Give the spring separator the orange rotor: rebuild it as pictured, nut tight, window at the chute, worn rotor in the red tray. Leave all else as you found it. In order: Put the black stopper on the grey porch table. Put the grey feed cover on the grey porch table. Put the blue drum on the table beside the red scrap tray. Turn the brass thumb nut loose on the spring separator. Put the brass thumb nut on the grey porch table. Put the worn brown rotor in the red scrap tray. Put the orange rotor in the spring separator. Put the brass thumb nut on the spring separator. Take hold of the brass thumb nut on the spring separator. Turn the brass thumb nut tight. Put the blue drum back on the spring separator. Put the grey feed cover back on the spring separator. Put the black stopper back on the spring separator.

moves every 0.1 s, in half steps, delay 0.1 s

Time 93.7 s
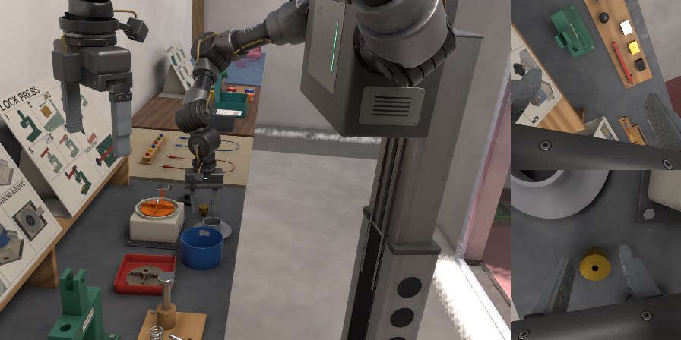C523 R475669564500600500401500485048e475560612 L451558403500600500573500431110e507471380

hold
hold
hold
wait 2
R500474500
R500444500
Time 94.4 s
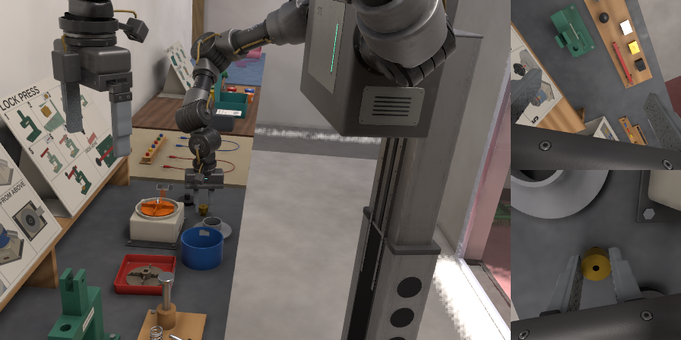C523 R475669564500600500401500485029e475560612 L451558403500600500573500431110e507471380

R498412501
R499398498499498498500e481430514
R490392488499492498500e473420502
R476396476502484499500e467426483
R455418456502470499500e460438460
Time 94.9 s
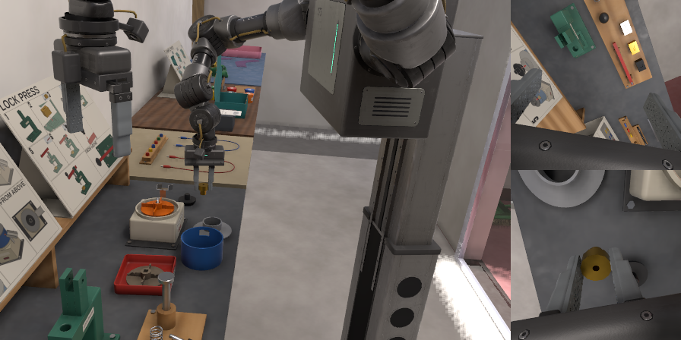C523 R475648563500600499401500483029e472547616 L451558403500600500573500431110e507471380

R437444438502458499500
R422472426502450499500
R416488419500446500500
R415500418500446500500
R421506422498450501500
